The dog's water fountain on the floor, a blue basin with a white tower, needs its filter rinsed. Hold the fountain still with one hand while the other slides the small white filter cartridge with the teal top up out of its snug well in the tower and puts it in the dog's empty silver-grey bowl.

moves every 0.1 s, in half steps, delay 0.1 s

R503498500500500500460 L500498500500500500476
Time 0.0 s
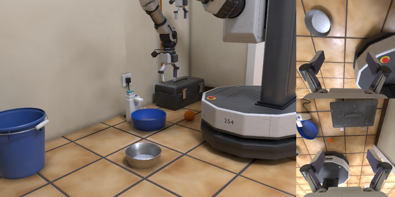C517 R555513773500600500569500572096e611439720 L520582594500600500569500572096e493466554

R500512492499500501460 L493500507503498503500
R496530478497502503460 L481502521506496505500
R490554464496506504460 L468506536509498508500
R486570453495508506480 L456508549510500509500
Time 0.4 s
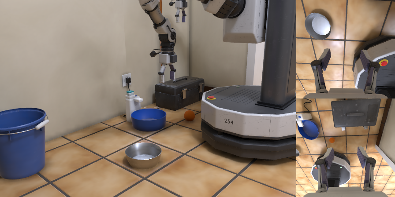C517 R554520768499600498571502571044e609439718 L516583599497600504568499574072e493463562

R484580446492508506500 L452512556508502512500
R484582440490508508500 L454514561505506512500
R484584443489510509500 L457516563502510510500
R484582443491510510500 L460518563502510510500
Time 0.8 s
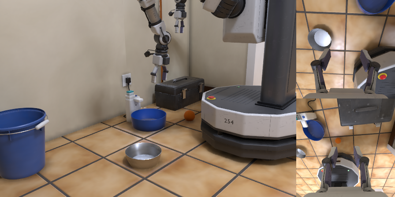C517 R550538756494600493575510566040e604442715 L506587612489599507571503571072e494459589

R484582443491510510500 L464520564503508508500
R484582440489510509500 L468520565505508507500
R483582441488512511500 L468520568506506505500
R483582441488512511500 L468520568507504504500
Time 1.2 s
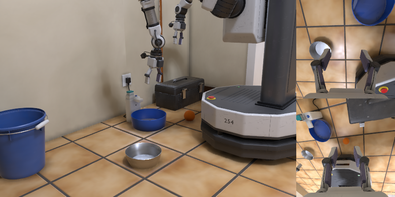C517 R546556743486598486579519558040e597449713 L499592626485598509574505567072e499460611

R483584441486512512500 L468520568
R481582443486512512500 L470518567507502501500
R484582443488512513500 L468516568507502501500
R483582441489512512500 L467516567506502503500
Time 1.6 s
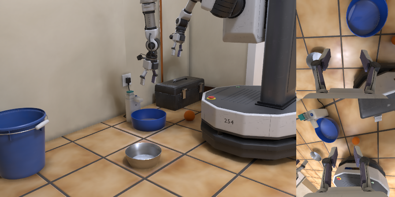C517 R542575731477595479582530549040e590460712 L492596641484598513575503566072e504465625

R481582443488512511500 L467518567506502503500
R481582443486512512500 L467516567506500503500
R481582443488512513500 L467516567
R481582443489512512500 L468514568504498501500
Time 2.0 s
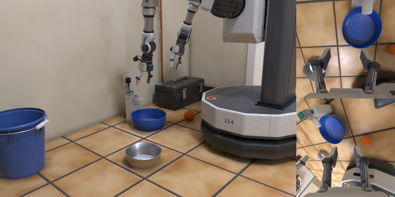C517 R538593718468591474583540538040e584474710 L485601656483597515575503566072e508471634

R481582443489512512500 L467514570506498503500
R481582443489512512500 L464514567506498503500
R481580443489512512500 L464514567506498503500
R481580443489512512500 L464512570506496503500
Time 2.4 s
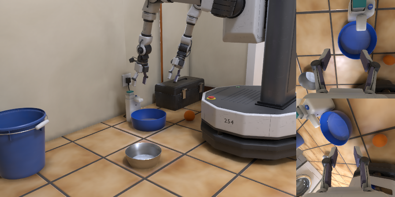C517 R533612706460586470583548527040e580491707 L478605670482597518574501567072e511480640

R481582443491512510500 L466512571507496504500
R481584443491510510500 L467514570507496504500
R481582443491508510500 L468514568507494504500
R481582443492508509500 L467512570506494505500
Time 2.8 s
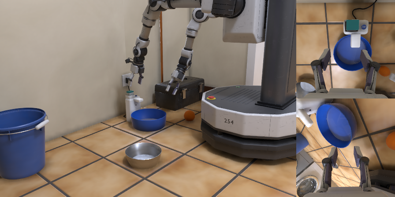C517 R529630694452582467582555517040e580511704 L471608686480596521571500570072e513490644

R483572450493508507500 L471510562506494505500
R486558458496508507500 L476508551506494505500
R491536474497504506500 L485504532505496507500
R497514489 L494500513
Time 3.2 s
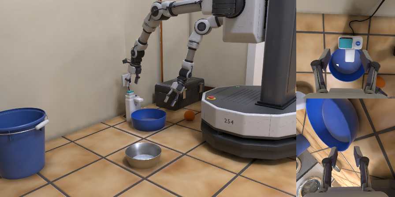C517 R527643685448578466580558512040e583527699 L466611697476594523569500573072e515501646

R499500499
hold
hold
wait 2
R501496499 L501494499
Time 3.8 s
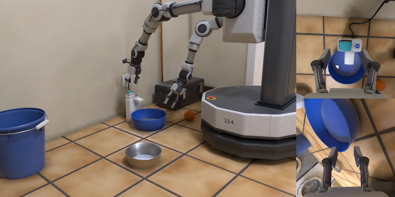C517 R526644685448578466580559512040e583528699 L465611697475594523569500573072e515501646

hold
hold
L500498500
hold
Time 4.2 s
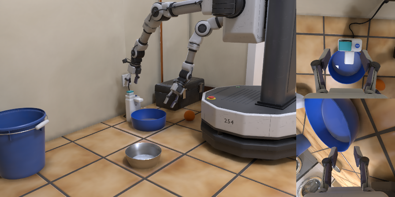C517 R526643684447578466580559512040e583527699 L465610697475594523569500573072e515500646

R500502500 L500502500
R496520496500502500500 L499514501
R488540492 L497532503
R484552488 L496550504500502500500
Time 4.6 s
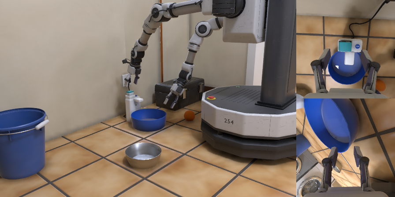C517 R525647684448578466580559511040e585534698 L465613697475594523569500573072e516505646

R485552489 L493556505
R490540491 L493546505
R493522496 L496530504
R496510499 L499516501
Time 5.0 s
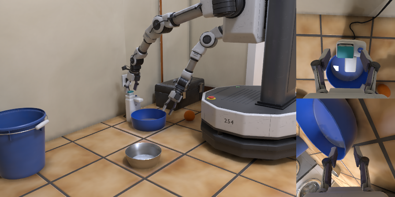C517 R522656682448578466580558511040e592548693 L463624699476594523569500572072e517521643

R500506500 L501510499
R501502499
L500498500
hold
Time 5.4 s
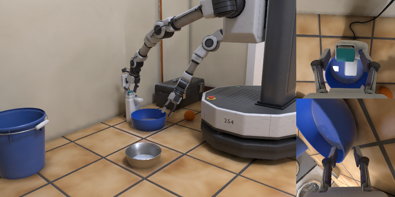C517 R522658682447578467580559511040e594550692 L463626699475594523569500572072e518523643

hold
hold
hold
R504496498
hold
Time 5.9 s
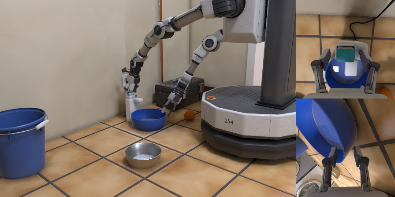C517 R522658682447578467580559511040e593550692 L463626699475594524569500572072e518524643

hold
R501496499500500500460 L501496499500500500460
L501496499500500500460
L501496499500500500460
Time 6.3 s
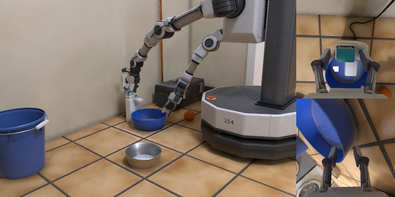C517 R522658681447578467580559511036e593550692 L463626699475594524569500572057e518524643

R503496500 L503498500500500500460
L503498500500500500490
L503498497500500500490
L503498497500500500490
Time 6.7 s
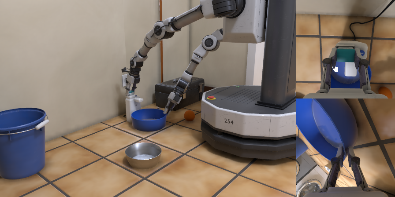C517 R522658682448578467581558511010e593549692 L463626699475594524569500572039e518524643

L501494499
L501486499
L501476499
L501468499
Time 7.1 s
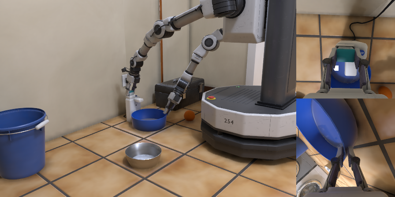C517 R522658682448579467581558511010e593549692 L463624699475594524569500572039e517520643

L503456500
L503446500
L501454499
hold
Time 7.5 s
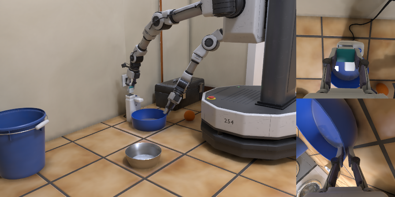C517 R522658682448579467581558511010e593549692 L463615699475594524569500572039e516508645

L500494500
hold
hold
L503504484499500501500
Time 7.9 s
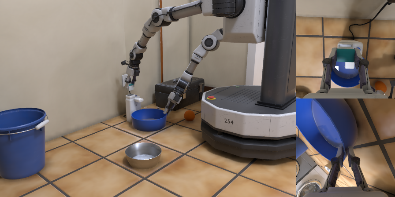C517 R522658682448579467581558511010e593549692 L463614699476594523569500572039e515507645

L505512461494502500500
L508520434492502500500
L508526413489502501500
L512530400489504498500
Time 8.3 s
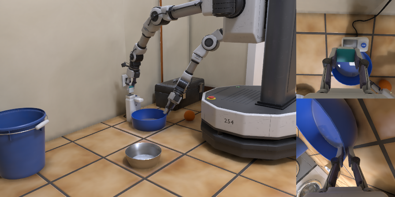C517 R522658682448579467581558511010e593549692 L464618688475595520570503571039e512504643

L514530397490504496500
L516530396493502496500
L516528396494502495500
L518528396496502496500
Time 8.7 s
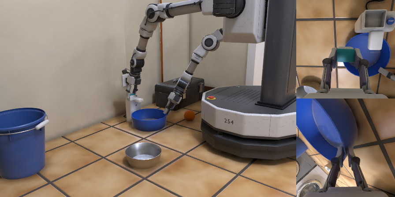C517 R522658682448579467581558511010e593549692 L467625666478596515572506569039e505501635

L518526396496502496500
L517526397
L520524397497500497500
L519524398499498499500
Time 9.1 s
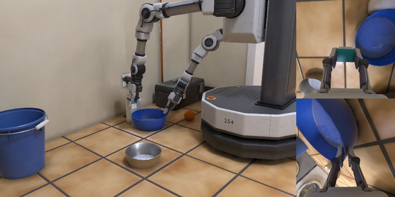C517 R522658682448579467581558511010e593549692 L470631644481597514573505568039e498502624

L517524397500498497500
L518524396501498499500
L520522397503498500500
L521522398503496500500
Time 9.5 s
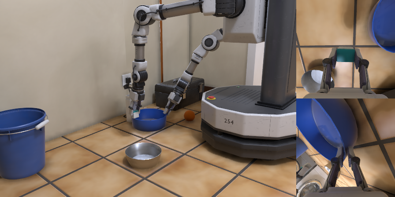C517 R522658682448579467581558511010e593549692 L474636621482597514572503569039e492506609

L521522398503496500500
L520522397504496501500
L521520395506496503500
L521518398504496504500
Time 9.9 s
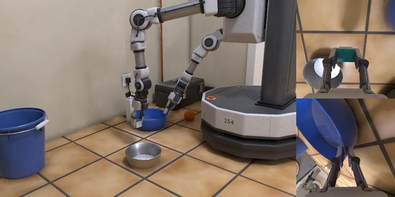C517 R522658682448579467581558511010e593549692 L478642599481597517570501571039e488511592

L521518398506496505500
L521518398506498505500
L523516397506498505500
L522512407503500505500
